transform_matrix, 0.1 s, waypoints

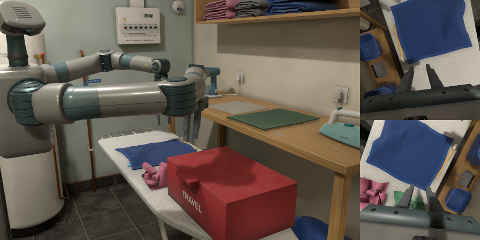R 640 -175 970, -2 12 -99, 96 28 1, 42. L 639 82 975, -1 -12 -99, -99 15 0, 42. Base. Camera 38 -1261 1369, 44 86 -25, 89 -46 -2
right matrix: -0.277 0.961 -0.023 0.640 0.953 0.277 0.119 -0.175 0.121 0.011 -0.993 0.970; gripper: 0.042
left matrix: -0.153 -0.988 -0.014 0.639 -0.981 0.154 -0.116 0.082 0.117 -0.004 -0.993 0.975; gripper: 0.042
base: 0.000 0.000 0.000

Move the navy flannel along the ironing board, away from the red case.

right matrix: -0.156 0.988 -0.009 0.648 0.979 0.156 0.129 -0.174 0.129 0.011 -0.992 0.963; gripper: 0.039
left matrix: -0.088 -0.996 -0.006 0.651 -0.988 0.088 -0.125 0.065 0.125 -0.006 -0.992 0.965; gripper: 0.039
